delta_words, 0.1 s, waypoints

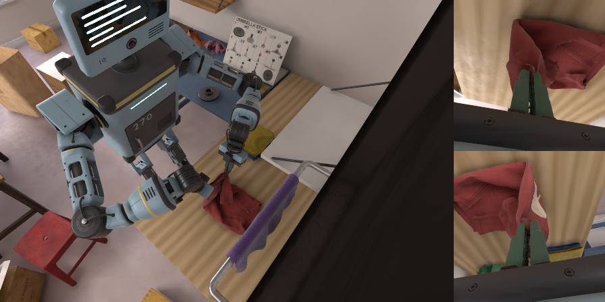R -117 893 453, 16 94 29, -80 -5 60, 5. L -31 919 558, -24 94 -24, 79 5 -62, 4. Base. Camera 1854, -3 81 58, 100 4 0

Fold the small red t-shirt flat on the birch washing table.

R right 0 open 2 L right 0 tipaway 0 close 4 B500500500
